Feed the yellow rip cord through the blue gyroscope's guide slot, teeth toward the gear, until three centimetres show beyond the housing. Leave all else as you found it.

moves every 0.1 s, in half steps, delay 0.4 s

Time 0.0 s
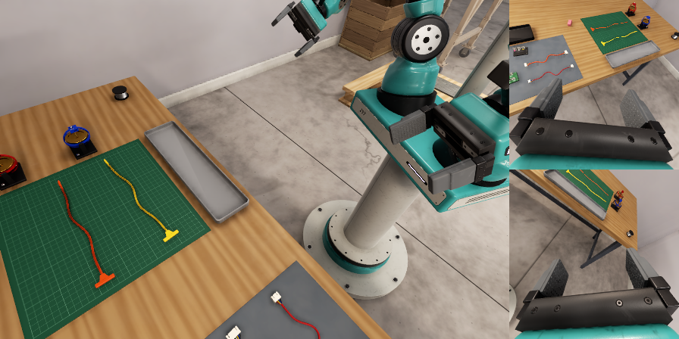C549 R527582444433541438430436533094 L559567319415550484485506599094

hold
R493500495 L492502499500498500500
R482502487501500496500 L478506497500496498500
R462504474501500492500 L452512495499492496500
R442504459502502490500 L430520493499486494500
R427504450502506488500 L414526491499482492500
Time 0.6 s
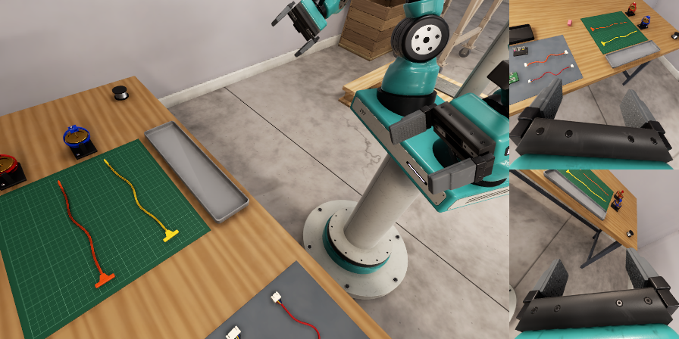C549 R527582444433541438430436533094 L558567319415550483484506599094

R421506445502508486500 L406528490499480492500
R421508447502508484500 L408530490500480490500
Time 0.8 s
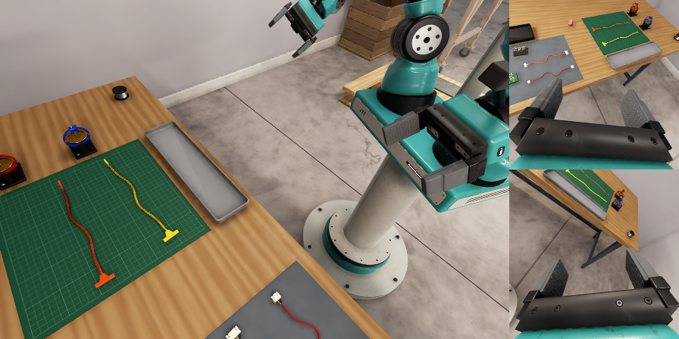C549 R524582442434543438429438533094 L556568318416551482482507598094

R419508447502510484500 L408532490500480490500
R417508445502512484500 L406532490502478490500
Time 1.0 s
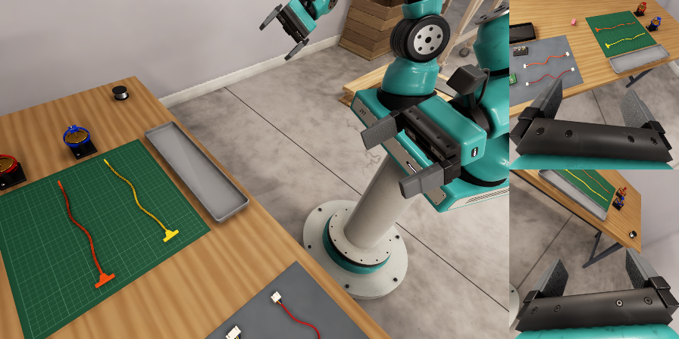C549 R517583438435546439427440533094 L547571318419553476477507597094

R419510445500514484500 L408534490504478488500
R419510447500516484500 L410536490504478488500
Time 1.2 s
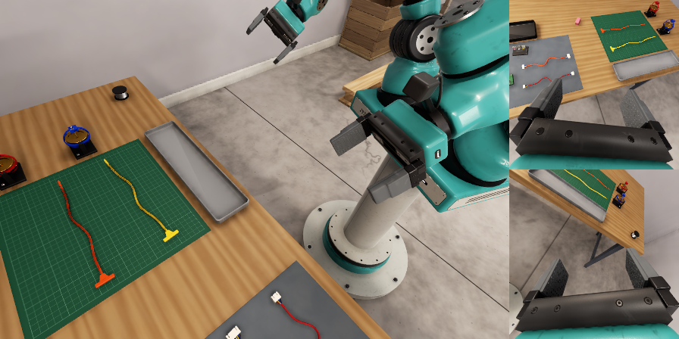C549 R506584431436551442424445535094 L534575316424557469468509594094

R419510447500518484500 L410538490506478489500
R421512447500518484500 L412538493508480489500
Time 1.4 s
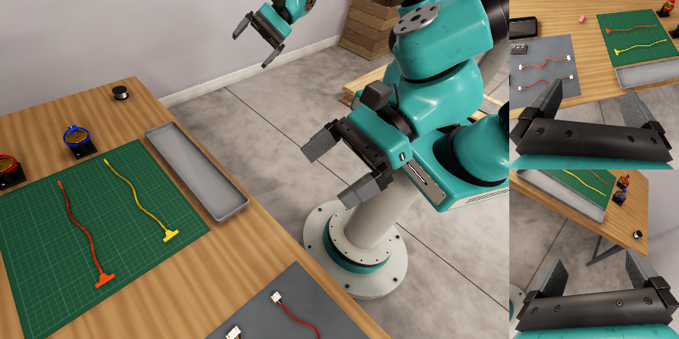C549 R497585424437555445422450538094 L524578316429560463460510591094

R419514449498520486500 L412540493510482489500
R419512449496520485500 L410542492510482489500
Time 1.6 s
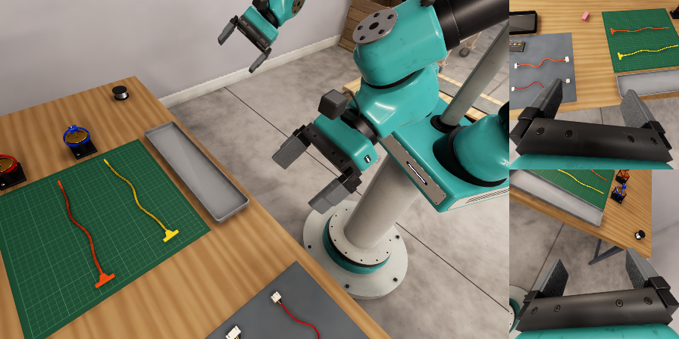C549 R488586419438560449422455543094 L514582314436564458453511588094

R421512449496522485500 L412542493511482492500
R419514449496522485500 L414544493515484492500
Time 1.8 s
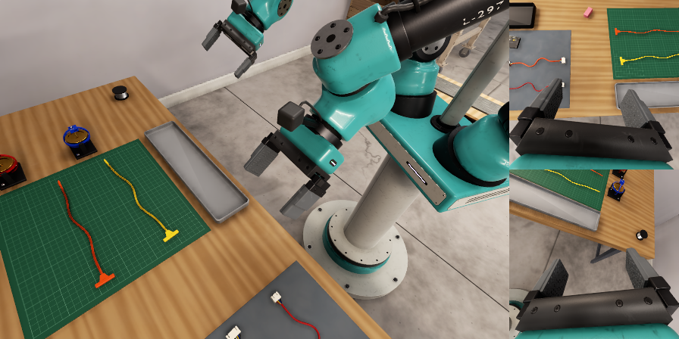C549 R482587414438563452422458547094 L507585314441567455448511585094

R417516449496522485500 L414544493517486493500
R417518449494524485500 L412546495517488493500
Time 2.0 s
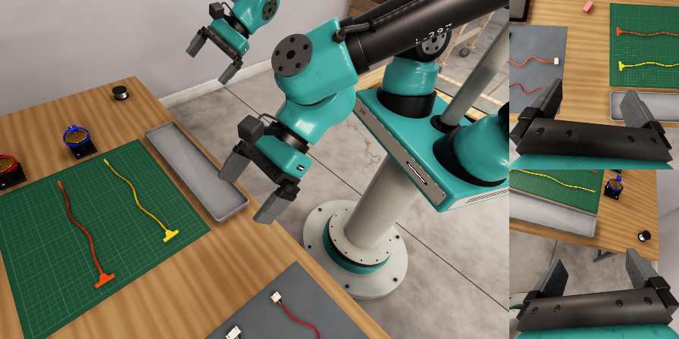C549 R471589407439567457424465554094 L495591313449572453441510580094

R419518447494524487500 L418546494517488495500
R419518449494524487500 L434536496514492498500
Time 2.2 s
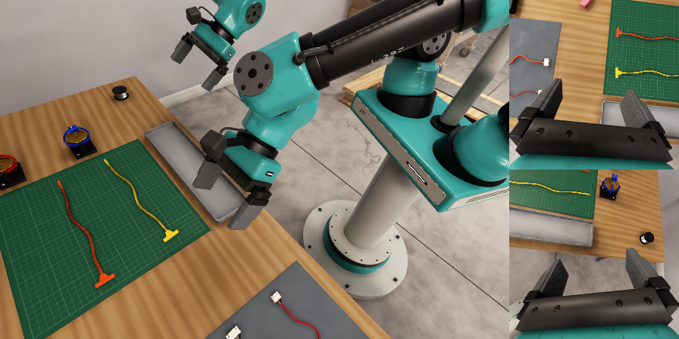C549 R462591401439570461427470561094 L485596312454576454436508577094

R419520447492526487500 L454526497510496500500
R421518447490526488500 L478510499506498501500
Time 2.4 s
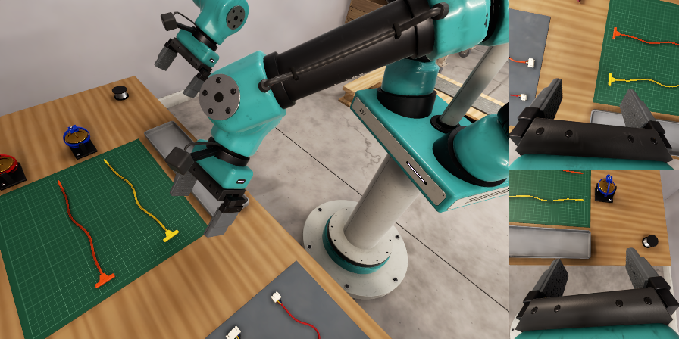C549 R453593396441573465431476568094 L476601312459581458433505574094

R421520447487526490500 L492504499
R423520450487526494500
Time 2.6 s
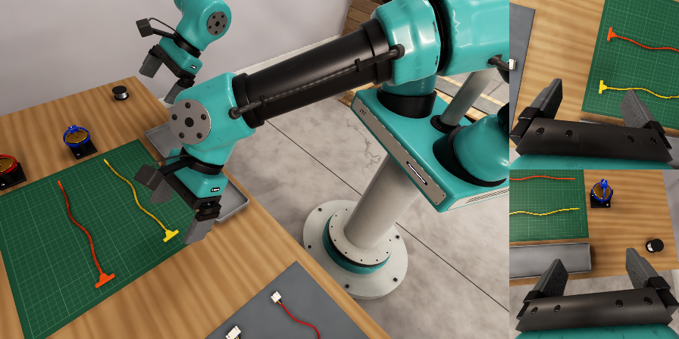C549 R446594391441574468435479573094 L469604312462583460431503572094

R424522452486524496500
R439518460488520496500
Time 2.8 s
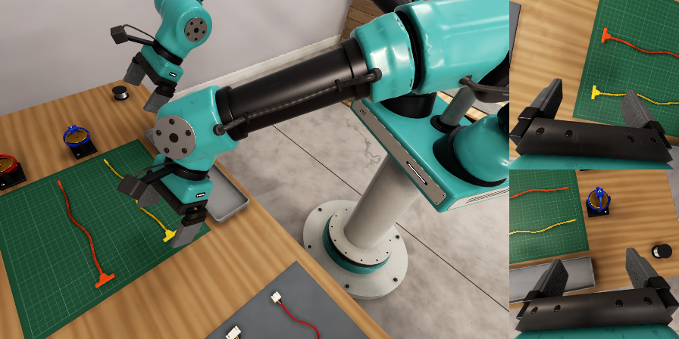C549 R435597384443577472443487581094 L465607312463585463430500571094

R458512473490514498500
R476504486494508501500
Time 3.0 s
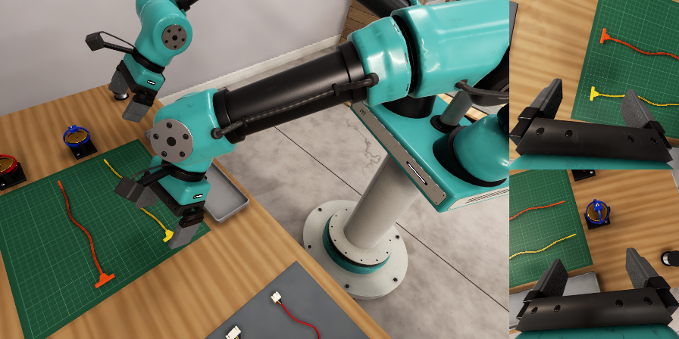C549 R427599378443578474451493587094 L465607312462585463430500571094

hold
hold
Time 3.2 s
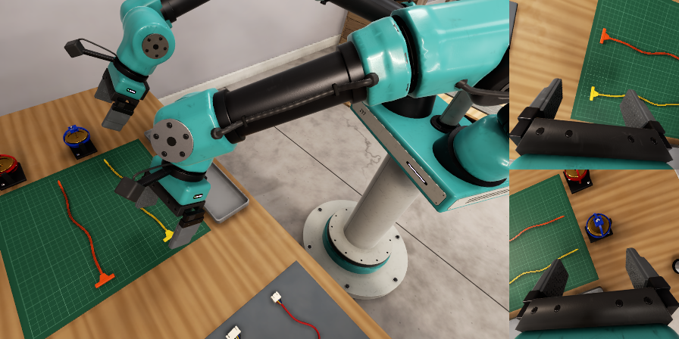C549 R420601374442578475457498590094 L465607312462585463430500571094

hold
hold
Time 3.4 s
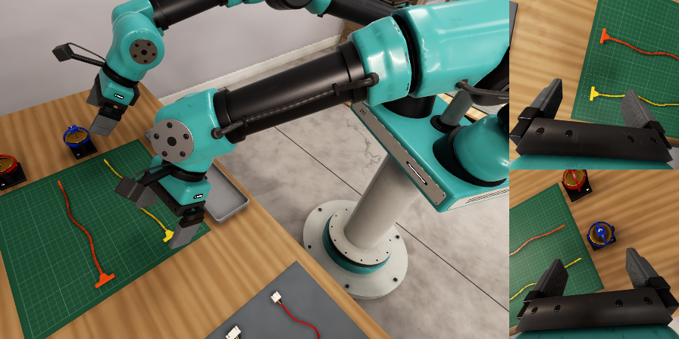C549 R417602372442577474460500592094 L465607312462585463430500571094

hold
hold
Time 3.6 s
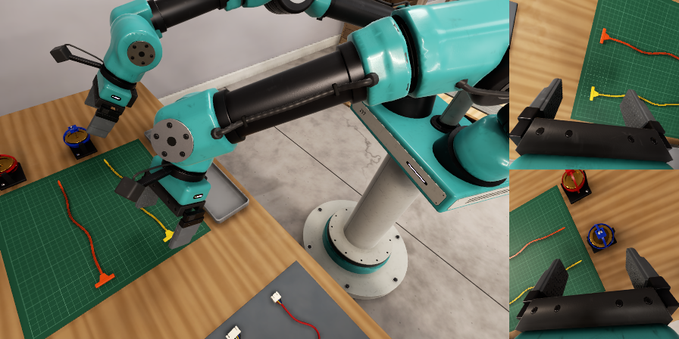C549 R417602372441577475461501592094 L465607312462585463430500571094

L498506498500500500489
L495516495500500500460
L489528492500498500462
L485536492500498502460
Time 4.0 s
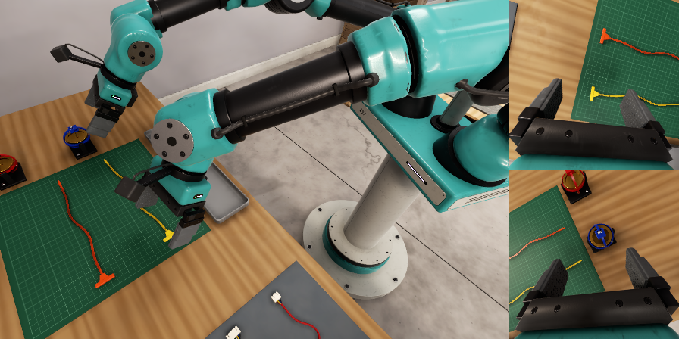C549 R417602372441577475461500592094 L465607312462585463430500571094

L485540490500498502460
L487542490502500502460
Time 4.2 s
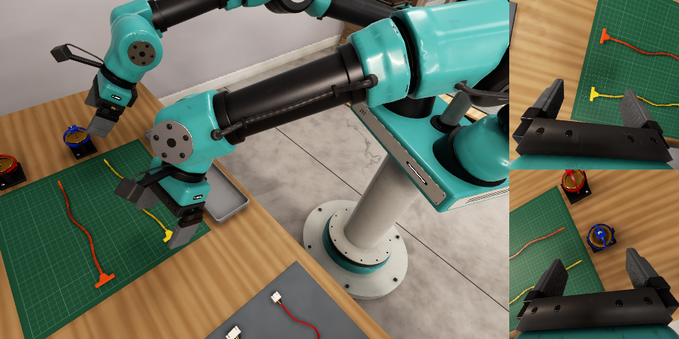C549 R417602372441577475461500592094 L465607311462585463430500571086

L491534495502500502466
L498522498500500500500
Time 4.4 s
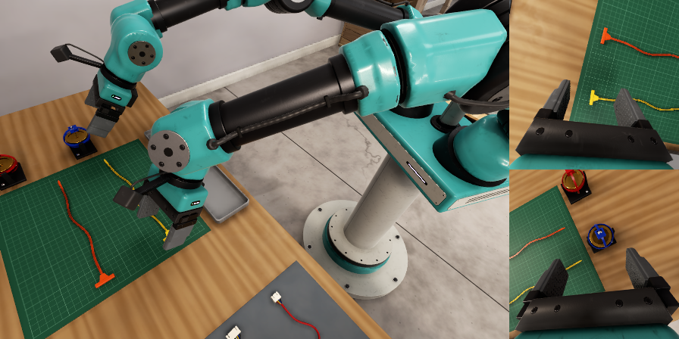C549 R417602372441577475461500592094 L463612310462585462429500570063

L500512500
L500508500
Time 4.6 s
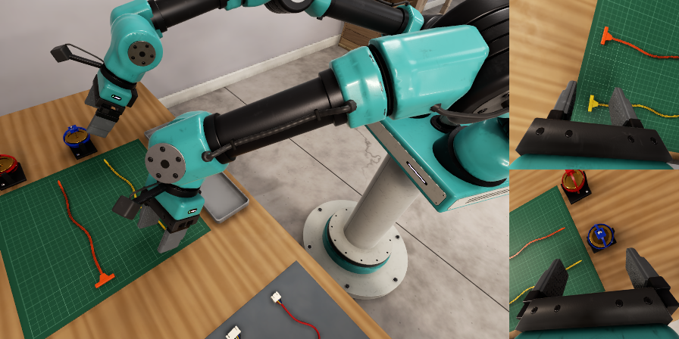C549 R417602372441577475461500592094 L461617309462585463429499570045

hold
hold
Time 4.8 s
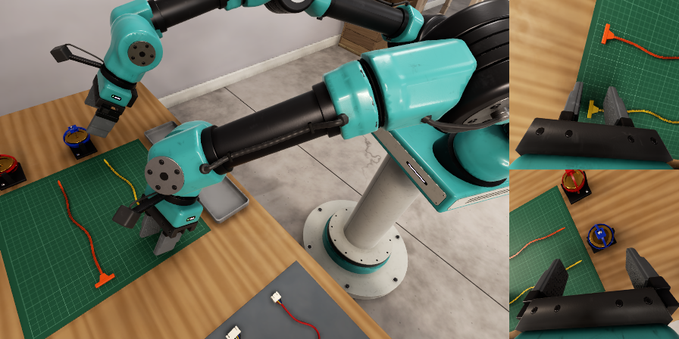C549 R417602372441577475461500592094 L461619309462585463429498570032

hold
hold
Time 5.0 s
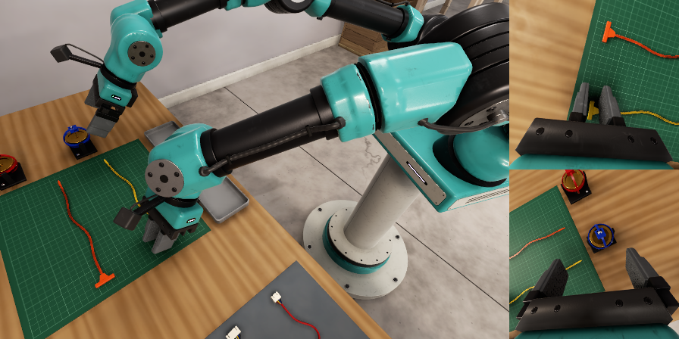C549 R417602372441577475461500592094 L461620309462585463429499570020

hold
L500502500500500500480
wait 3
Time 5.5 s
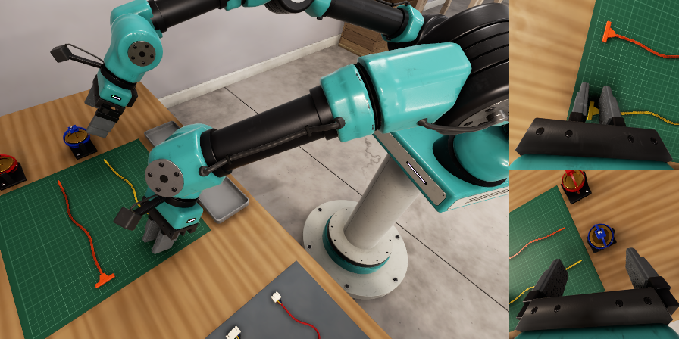C549 R417602372441577475461500592094 L461620309462585463429499570020

hold
hold
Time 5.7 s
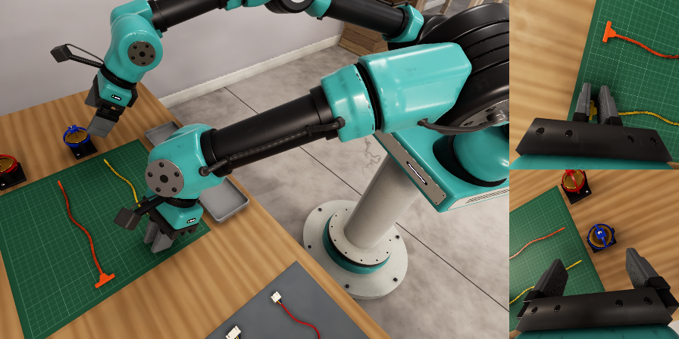C549 R417602372441577475461500592094 L461620309462585463429499570007

L500498502502500502500
L500494502503500505500
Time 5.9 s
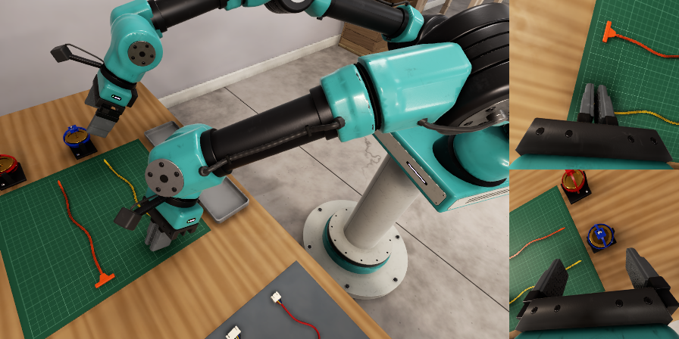C549 R417602372441577475461500592094 L461620309462585463429499570006

L498486500507500507500
L496476499511500510500
L488472500512502512500
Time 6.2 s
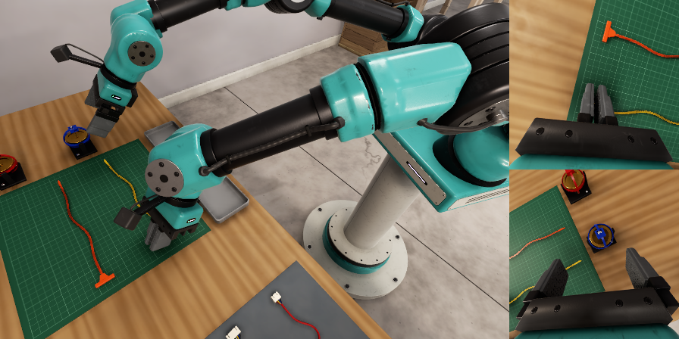C549 R417602372441577475461500592094 L461620309461585463429498570006

L478476501511504510500
L468480497509506509500
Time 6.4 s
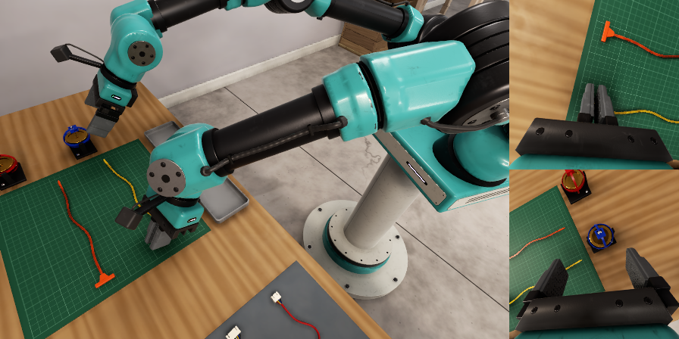C549 R417602372441577475461500592094 L461619309459584465429495570006

L460482496507508507500
L458486494505508507500
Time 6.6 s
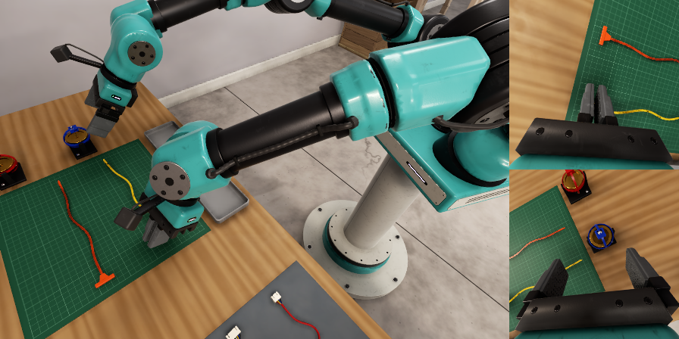C549 R417602372441577474461500592094 L460616309456584469430489570006

L460488496505508507500
L468490497505508505500
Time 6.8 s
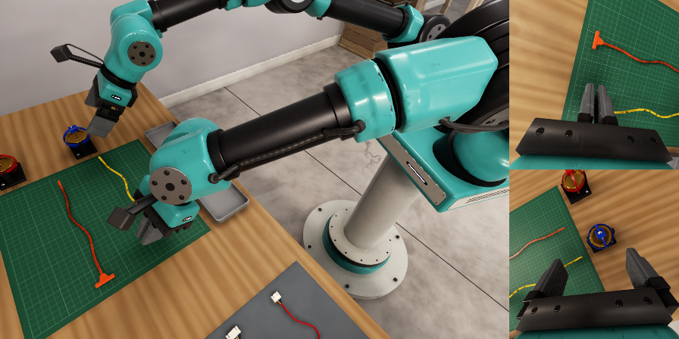C549 R417602372441577475461500592094 L457614309453584472431485571006

L478494499
L488496498
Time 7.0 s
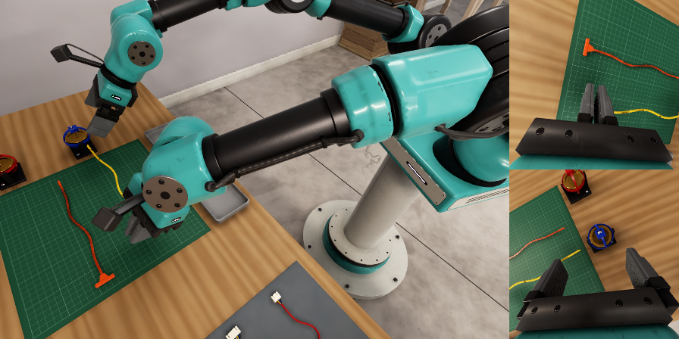C549 R417602372441577475461500592094 L452611309450583476434481573006

hold
L498500500
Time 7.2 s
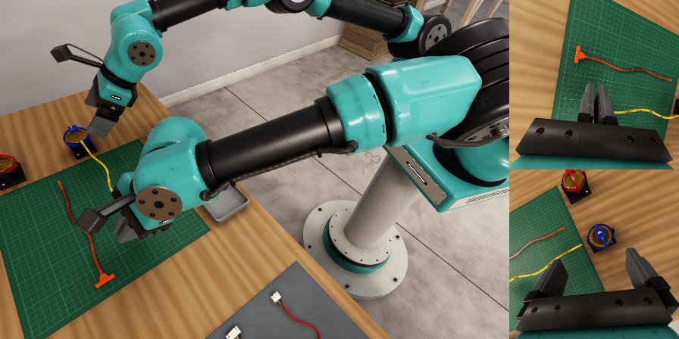C549 R417602372441577475461500592094 L449610308448583479436479574006

hold
hold
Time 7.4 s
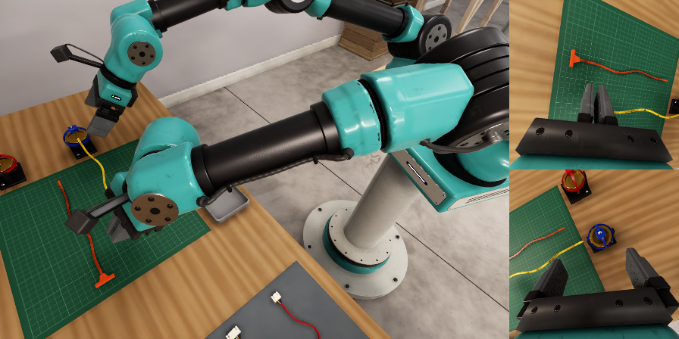C549 R417602372441577475461500592094 L447610308447583480437478575006

hold
hold
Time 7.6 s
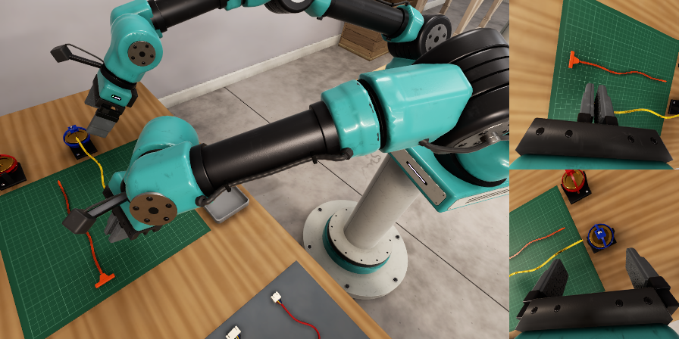C549 R417602372441577475461500592094 L447610308447583480437478575006

hold
hold
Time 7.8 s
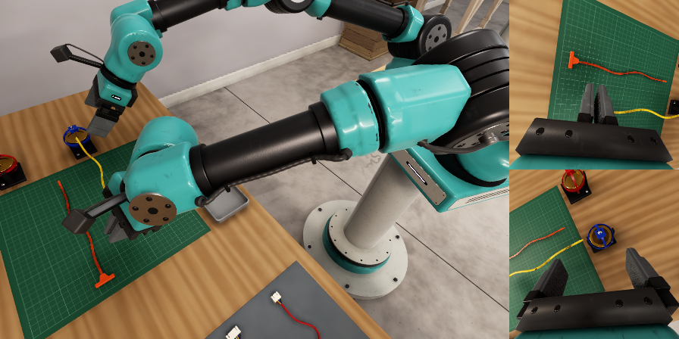C549 R417602372441577475461500592094 L446610308447583480437478575006

hold
hold
hold
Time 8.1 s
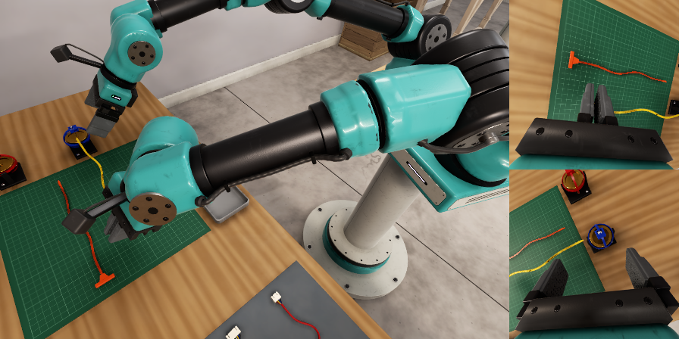C549 R417602372441577475461500592094 L446610308447583480437478575006

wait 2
R500500500485522494500 L500500502
R500500500468544487500 L499500504
R500500500452562481500 L497500508
R500500500441574475500 L497500510
R500500500437580472500 L496500512
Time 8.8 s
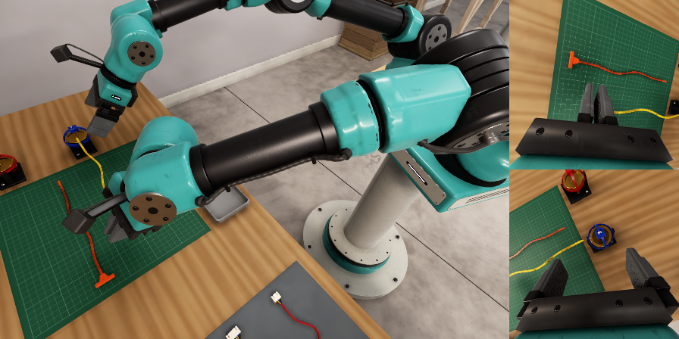C549 R417602372441577475467505594094 L446610308447583480437478575006

R500500500437582472500 L496500512
R500500500437582472500 L494500511
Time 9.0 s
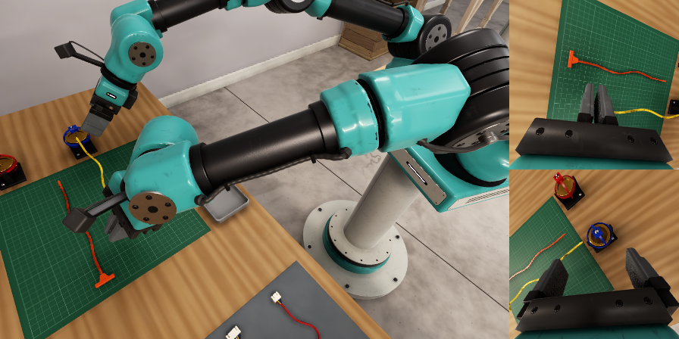C549 R417602372441576475482518597094 L446610309447583480437478575006

R500500500439580475500 L495500509
R500500500443574475500 L497500508
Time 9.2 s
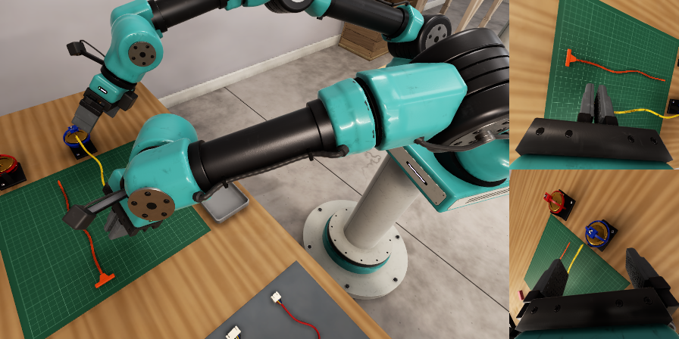C549 R417602372441577474513540591094 L446610310447583480437478575006

R500500500452560481500 L499500506
R500500500474536488500
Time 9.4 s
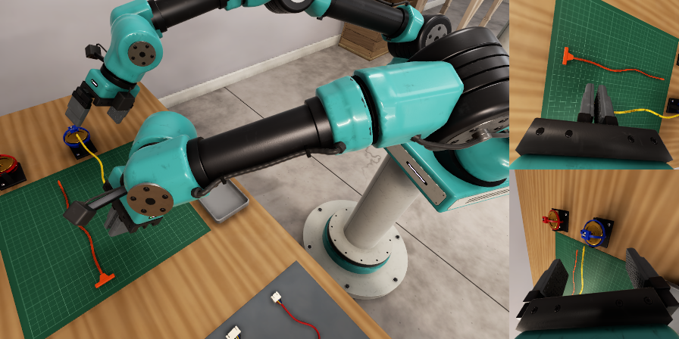C549 R417602372441577475550559564094 L445610311447583480437478575006

R500500500
hold
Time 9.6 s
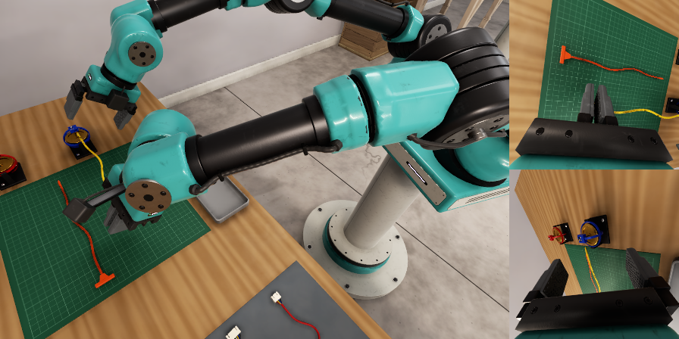C549 R417602372441577475565564540094 L445610312447583480437478575006

R500500502500500500500
R500500500
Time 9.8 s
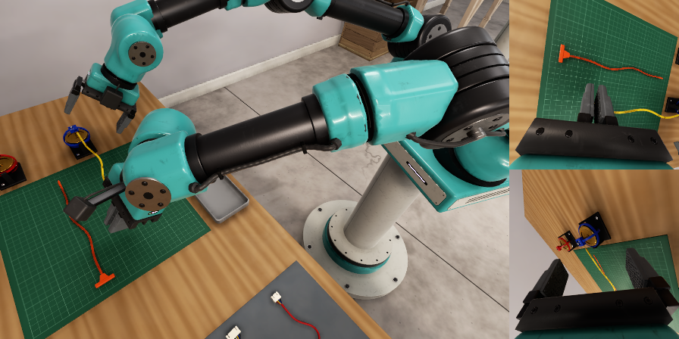C549 R417602372441577475576563514094 L445610313447583480437478575006

hold
hold
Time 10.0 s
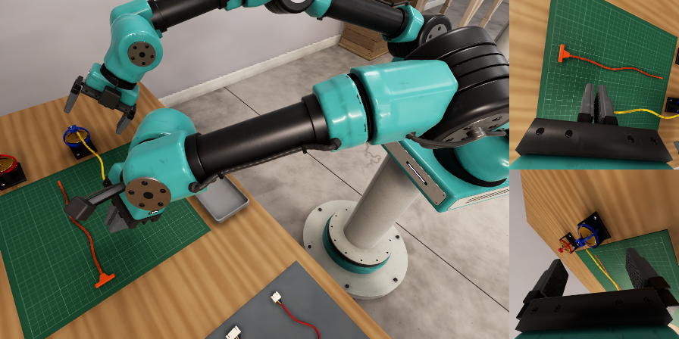C549 R417602372441577475576563514094 L445610313447583480437478575006

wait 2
L498500500
hold
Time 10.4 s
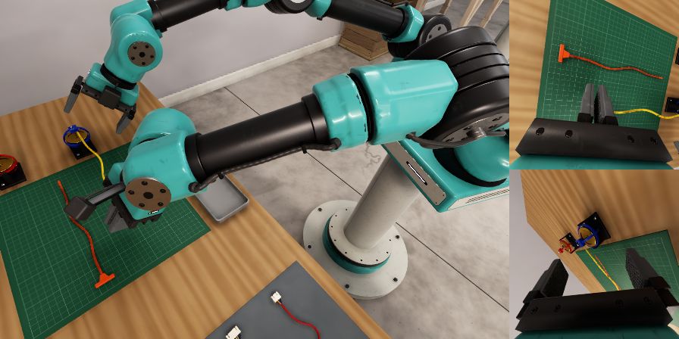C549 R417602372441577475576563514094 L445610313447583480437478575006

L497500504
hold
L497500504
L497500504
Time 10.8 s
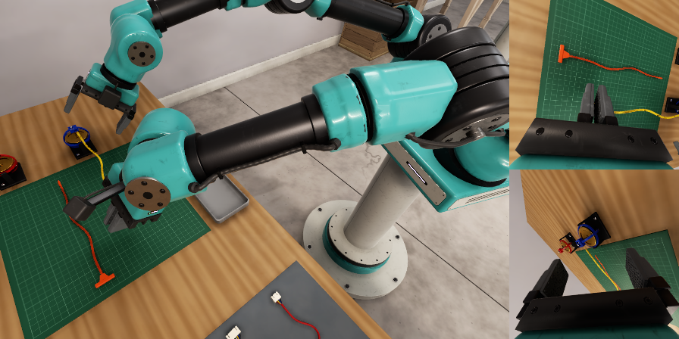C549 R417602372441577475576563514094 L444610313447583480437478575006

L495500505
L495500505
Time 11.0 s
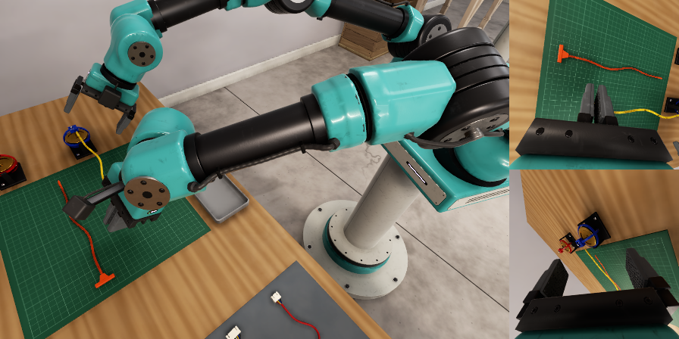C549 R417602372441577475576563514094 L444610313447583480437478575006

L497500506
L497500504
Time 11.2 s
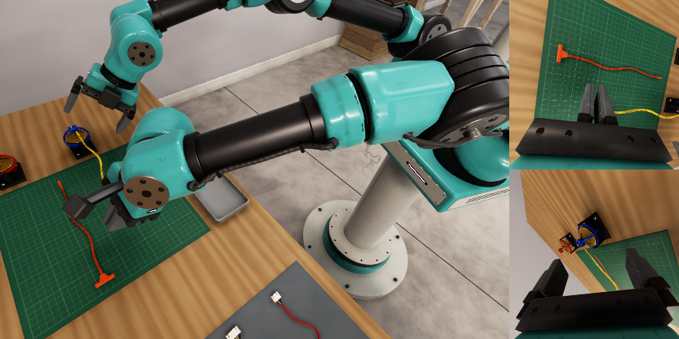C549 R417602372441577475576563514094 L444610314447583480437478575006

L497500504
hold
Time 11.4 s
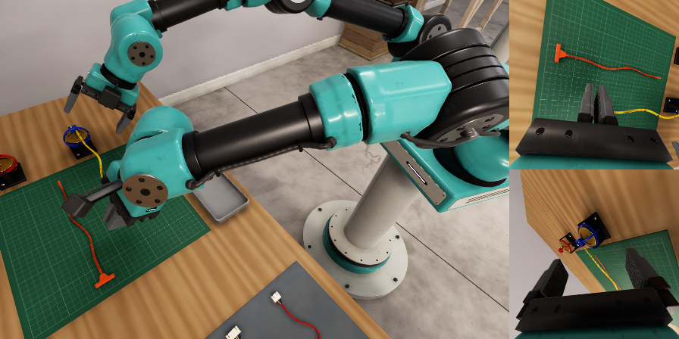C549 R417602372441577475576563514094 L443610314447583480437478575006

hold
L498500500
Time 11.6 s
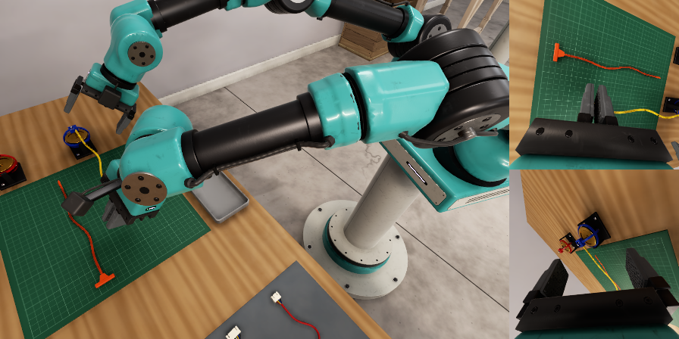C549 R417602372441577475576563514094 L443610315447583480437478575006

hold
hold
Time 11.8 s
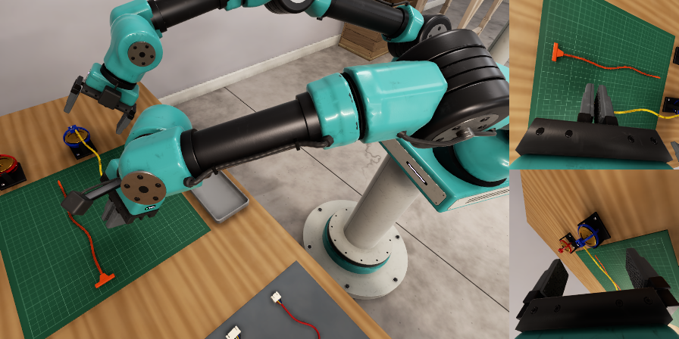C549 R417602372441577475576563514094 L443610315447583480437478575006

hold
hold
L502500502
